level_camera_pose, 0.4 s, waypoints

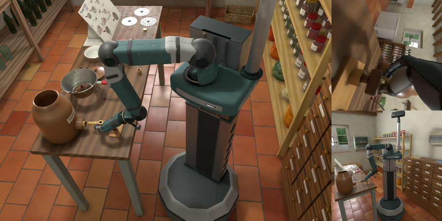R -386 1117 892, -65 54 54, -69 -12 -71, 22, tips 15 28 124, 21 64 125, 4 66 125. Base. Camera 1186, -4 75 66, 100 5 0
R403779473435554554431488429022t500500500i500500500m500500500 B500500500

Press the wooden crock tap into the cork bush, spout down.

R404780473431545557436500423008t501518495i500490497m500492497
